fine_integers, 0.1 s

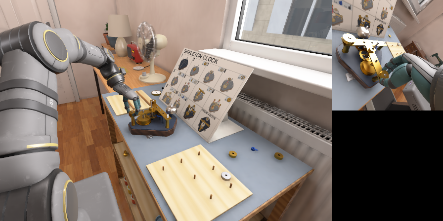R 319 372 90, 1 1 -100, 47 -88 0, 18, tips 10 23 104, 21 52 105, 5 54 105. Base. Camera 158 -196 428, 41 76 -50, 88 -47 1
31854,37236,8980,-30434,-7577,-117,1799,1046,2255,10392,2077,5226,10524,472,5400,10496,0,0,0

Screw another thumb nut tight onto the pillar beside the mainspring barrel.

31676,37207,9014,-31278,-2862,3,327,1343,3250,10146,1922,4698,10360,466,4883,10299,2,4,2
